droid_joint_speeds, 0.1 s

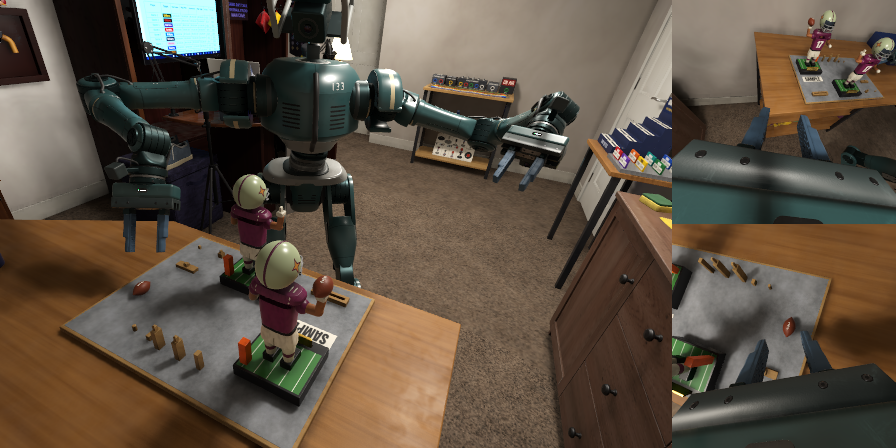R joints 90 78 -96 117 -118 61 51, 493 -362 898, 55 -4 -83, -7 -100 0, 46. L joints 52 68 -26 89 -69 72 -39, 534 347 1062, 51 -66 -54, -79 -61 -1, 40. Torso joints 328. Base. Camera 1091 -107 1306, -84 17 -51, 15 99 7

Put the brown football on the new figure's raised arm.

[-0.15, -0.25, -0.19, -0.13, -0.52, 0.05, 0.83, 0.58, 0.00, 0.00, 0.00, -0.01, 0.00, 0.00, -0.01, 0.64, 0.001, 0.000, 0.000, 0.00]
